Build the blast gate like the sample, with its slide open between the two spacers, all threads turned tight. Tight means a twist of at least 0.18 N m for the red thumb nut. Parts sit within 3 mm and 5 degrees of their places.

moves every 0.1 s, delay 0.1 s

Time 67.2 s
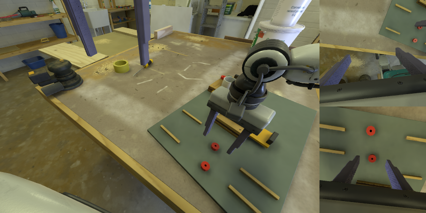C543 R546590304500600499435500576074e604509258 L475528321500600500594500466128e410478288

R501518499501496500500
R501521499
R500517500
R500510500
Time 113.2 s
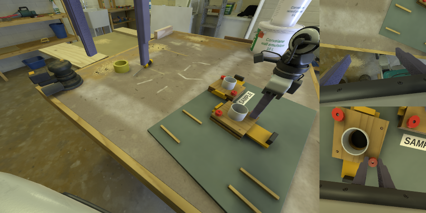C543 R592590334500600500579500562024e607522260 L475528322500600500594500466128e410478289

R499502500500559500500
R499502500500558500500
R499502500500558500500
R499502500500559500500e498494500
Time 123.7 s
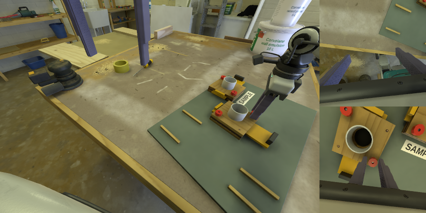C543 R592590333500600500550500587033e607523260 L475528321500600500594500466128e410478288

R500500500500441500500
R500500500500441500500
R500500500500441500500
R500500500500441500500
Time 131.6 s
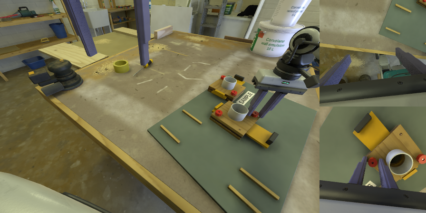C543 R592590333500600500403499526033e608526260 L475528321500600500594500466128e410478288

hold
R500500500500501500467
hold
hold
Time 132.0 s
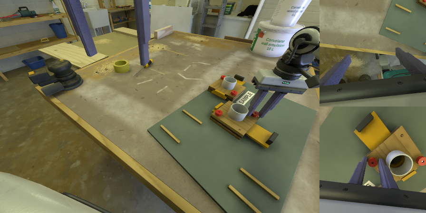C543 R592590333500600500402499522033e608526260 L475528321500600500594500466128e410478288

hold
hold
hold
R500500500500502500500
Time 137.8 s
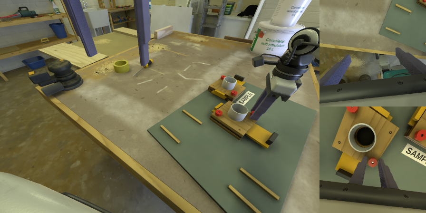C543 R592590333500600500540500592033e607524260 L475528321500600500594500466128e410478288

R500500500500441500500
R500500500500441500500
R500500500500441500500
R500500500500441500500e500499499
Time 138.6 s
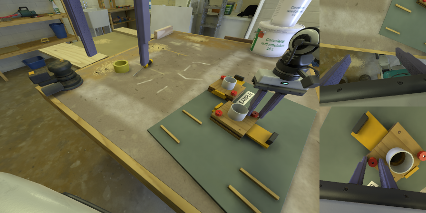C543 R592590334499600500405499533033e608526260 L475528321500600500594500466128e410478288

hold
hold
R500500500500500500467
hold
hold
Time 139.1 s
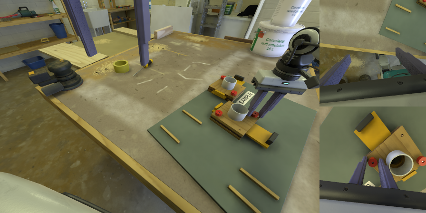C543 R592590333499600500402499522032e608526260 L475528321500600500594500466128e410478288

hold
hold
hold
R500500500500509500500
R500500500500525500500
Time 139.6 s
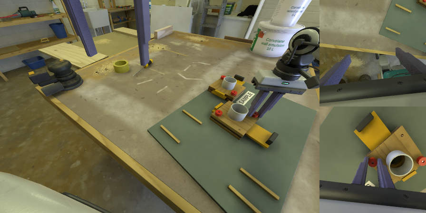C543 R592590333499600500403499524024e608526260 L475528321500600500594500466128e410478288

R500500500500540500500
R500500500500552500500
R500500500500557500500
R500500500500559500500e499495501
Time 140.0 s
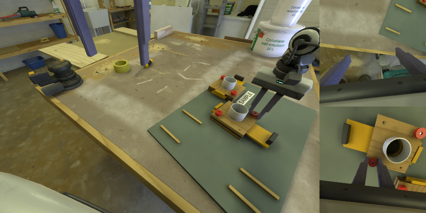C543 R592590334500600500437499578024e608526260 L475528321500600500594500466128e410478288

R500500500500559500500
R500500500500559500500
R500500500500559500500
R500500500500559500500
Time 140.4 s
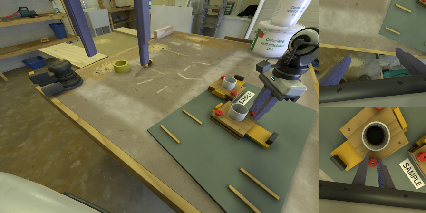C543 R592590334500600501521499598024e608524260 L475528321500600500594500466128e410478288

R500500500500559500500
R500500500500559500500
R500501500500560500500e498495501
R500502500500560500500
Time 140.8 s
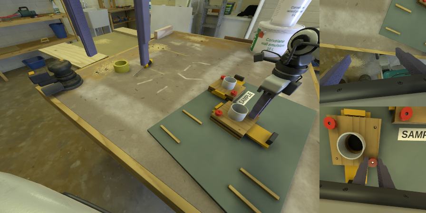C543 R592590334501600500583499555024e607523260 L475528321500600500594500466128e410478288

R500504500500559501500
R500505500500559501500
R500507500500559500500
R500509500500559500500
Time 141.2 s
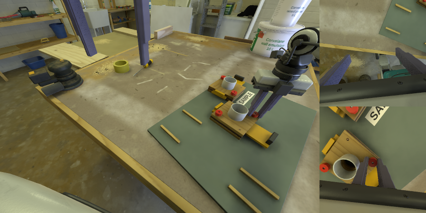C543 R592590334500600500591500458024e607522260 L475528322500600500594500466128e410478289

R500510500500559501500
R500511500500559501500e500498500
R500511500499559501500
R500511500499559501500
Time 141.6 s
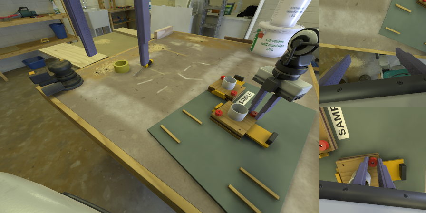C543 R592590334500600501525500403024e607520260 L475528322500600500594500466128e410479289

R500511500499559500500
R500511500499559500500
R500511500500546500500
R500510500500522501500
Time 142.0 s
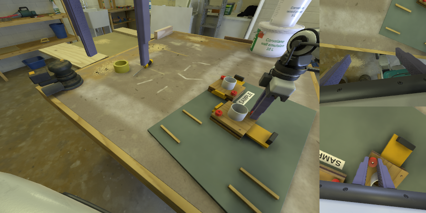C543 R592591334500600500442500418023e606519260 L475528322500600500594500466128e410479289

hold
hold
R500505500499501500531
R500502500
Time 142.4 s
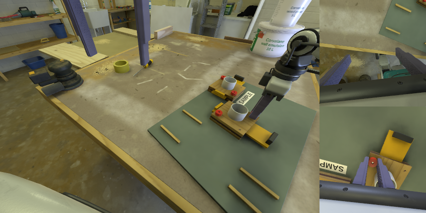C543 R592591334500600500434500425023e606518260 L475528322500600500594500466128e410479289

R500501500
R500498500500500501500
R500487500
R500474499
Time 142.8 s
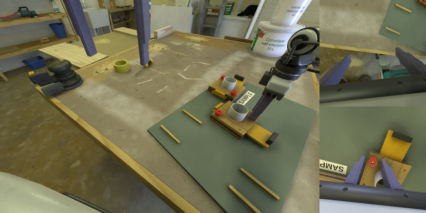C543 R592590334500600500433500425044e606518260 L475528321500600500594500466128e410478288

R499460496500497500500
R497454490500493500500
R493457476500482500500
R490466463500473500500
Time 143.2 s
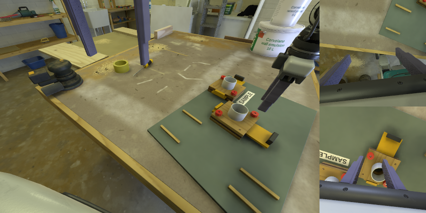C543 R591572330500600500440500420054e606511258 L475528321500600500594500466128e410478288

R490475464500474500500
R492484474499480500500
R496493486499489500500
hold
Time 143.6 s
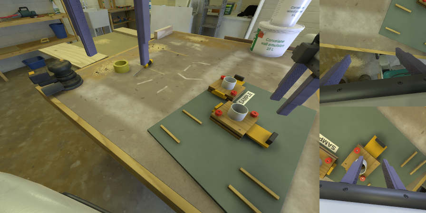C543 R587562317500600501470501404054e612506247 L475528321500600500594500466128e410478288

hold
hold
hold
hold
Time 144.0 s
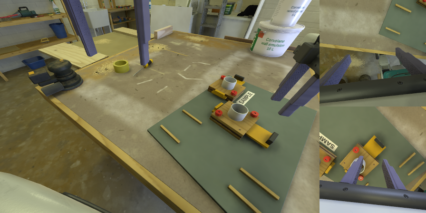C543 R587562317500600500471500404054e613506246 L475528321500600500594500466128e410478288

R500500500
hold
hold
hold
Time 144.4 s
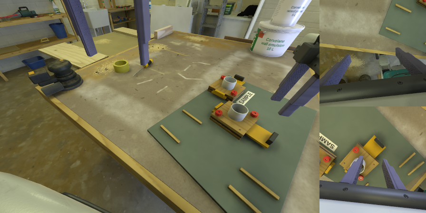C543 R587562317500600500471500404054e613506247 L475528321500600500594500466128e410478288

hold
hold
hold
hold
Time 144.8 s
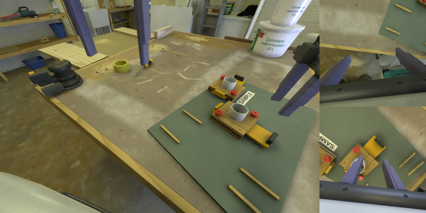C543 R587562317500600500471500404054e613506247 L475528321500600500594500466128e410478288

done
